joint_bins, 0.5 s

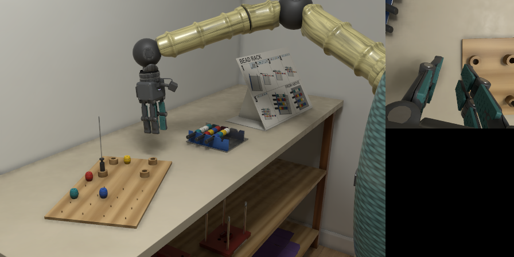R joints 118 27 55 84 -58 -78 42, 828 -124 109, -11 0 -99, -3 100 0, 34. Torso joints 558. Base. Camera 97 914 541, 47 -82 -33, -87 -50 1

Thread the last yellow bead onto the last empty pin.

118 104 144 109 115 131 59 79 128 128 128 128
